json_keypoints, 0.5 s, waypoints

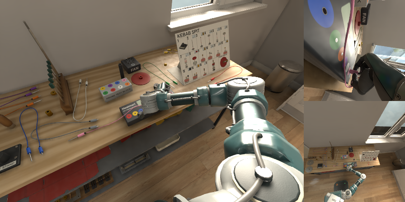R 505 -381 51, -14 -80 -59, 98 -19 1, 0, tips 15 36 106, 18 57 110, 7 45 63, -10 43 56, -22 42 51. Base. Camera 117 -42 595, 57 -33 -75, -51 -86 0
{"arm": {"points": [522.3, -285.4, 121.8, 495.3, -379.1, 51.2, 514.9, -382.8, 51.4], "thumb": [14.7, 36.2, 106.3], "index": [18.2, 57.2, 109.6], "middle": [6.6, 44.7, 62.9], "ring": [-9.9, 43.1, 56.2], "little": [-22.0, 41.7, 50.7]}, "base": [0.0, 0.0, 0.000]}

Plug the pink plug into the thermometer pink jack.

{"arm": {"points": [520.9, -285.1, 110.3, 492.8, -378.2, 39.2, 512.5, -381.9, 39.2], "thumb": [21.6, 61.2, 88.0], "index": [25.3, 30.7, 87.5], "middle": [6.6, 44.7, 63.0], "ring": [-10.1, 43.3, 55.4], "little": [-21.3, 41.1, 51.2]}, "base": [0.1, -0.1, 0.000]}
